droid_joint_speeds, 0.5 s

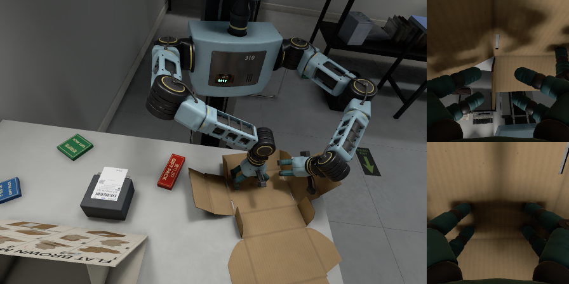R joints 100 11 -114 94 -81 67 -12, 426 7 15, 0 0 -100, 1 -100 0, 69, tips 19 -43 129, 19 43 129, -19 43 129, -19 -43 129. L joints 88 35 -100 81 -61 101 -42, 408 160 60, -58 -8 -81, 6 -100 6, 36, tips 19 26 110, 19 -26 110, -19 -26 110, -19 26 110. Torso joints 604. Base. Camera 854 -293 770, -62 21 -75, 20 97 11

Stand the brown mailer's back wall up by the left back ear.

[0.00, 0.00, 0.00, 0.00, 0.00, 0.00, 0.00, 0.37, 0.000, 0.000, 0.000, 0.000, 0.000, 0.000, 0.000, 0.000, 0.000, 0.000, 0.000, 0.000, 0.17, -0.02, 0.08, -0.08, -0.09, 0.02, -0.04, 0.68, 0.000, 0.000, 0.000, 0.000, 0.000, 0.000, 0.000, 0.003, 0.002, 0.000, -0.005, 0.001, 0.000, 0.000, 0.000, 0.000]
